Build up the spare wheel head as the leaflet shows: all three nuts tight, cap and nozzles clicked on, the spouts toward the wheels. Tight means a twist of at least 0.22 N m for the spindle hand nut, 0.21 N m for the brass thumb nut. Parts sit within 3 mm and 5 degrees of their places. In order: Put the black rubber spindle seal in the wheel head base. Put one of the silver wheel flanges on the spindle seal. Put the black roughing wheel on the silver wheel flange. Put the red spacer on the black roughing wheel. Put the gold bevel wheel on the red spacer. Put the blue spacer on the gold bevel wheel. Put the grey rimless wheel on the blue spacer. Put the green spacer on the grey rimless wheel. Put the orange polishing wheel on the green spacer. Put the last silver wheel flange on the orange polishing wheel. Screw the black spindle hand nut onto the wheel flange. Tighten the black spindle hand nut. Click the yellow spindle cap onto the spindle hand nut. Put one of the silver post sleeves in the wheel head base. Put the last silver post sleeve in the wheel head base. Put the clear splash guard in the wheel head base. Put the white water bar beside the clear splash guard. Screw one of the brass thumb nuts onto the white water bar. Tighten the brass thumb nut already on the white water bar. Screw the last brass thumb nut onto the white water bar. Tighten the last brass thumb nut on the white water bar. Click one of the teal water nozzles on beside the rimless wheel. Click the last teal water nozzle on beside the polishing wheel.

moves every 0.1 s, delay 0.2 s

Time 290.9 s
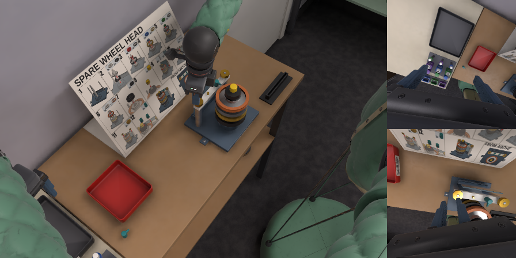C558 R495716411495600502520499598023e559646520 L414682313500600500547500588110e506592230

R468518446499475504500
R468516447499475505500
R469517447498475505500
R469516448498475505503
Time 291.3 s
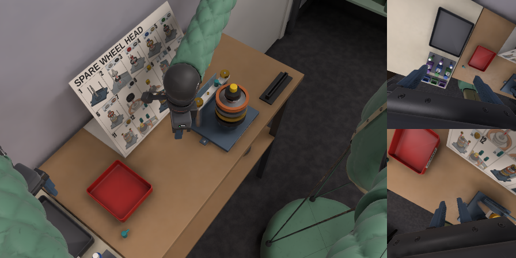C558 R481724387490599499481500598027e542650500 L414681313500600500547500588110e506592230

R469516447498475504500
R469516446497475504497
R469517445497475504500
R469517446497475504500
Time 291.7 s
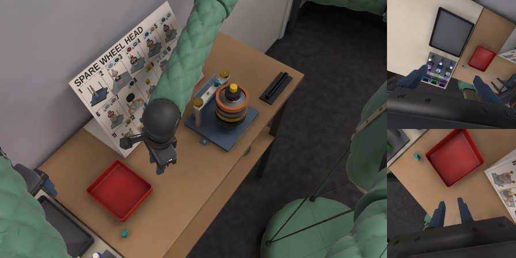C558 R467732364486599492446500584030e531657480 L414682313500600500547500588110e506591230

R469517447496475503500
R473517454496478503500
R478517462497482503500
R485517474498487502500
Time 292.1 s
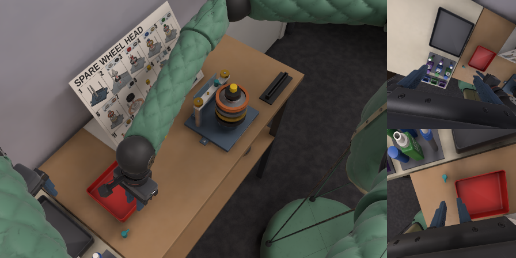C558 R453740339488598482419501558025e524665457 L414682313500600500547500588110e506591230

R492516484498492501504
R497512494499496501500
R500508499
hold
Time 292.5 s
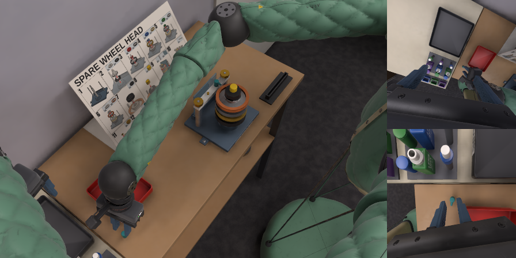C558 R446748326491597477408501540025e522672443 L414682313500600500547500588110e506591230

R501500501500501501497
hold
R501498500500500500500
hold
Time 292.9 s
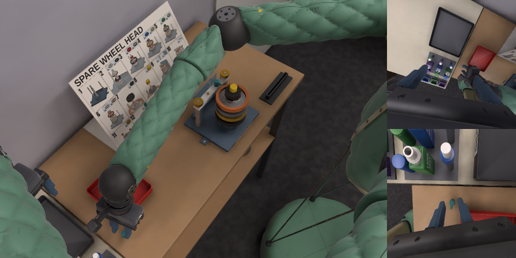C558 R446751326490597477408500539026e522673442 L414682313500600500547500588110e506591230

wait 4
R502498501
hold
hold
hold
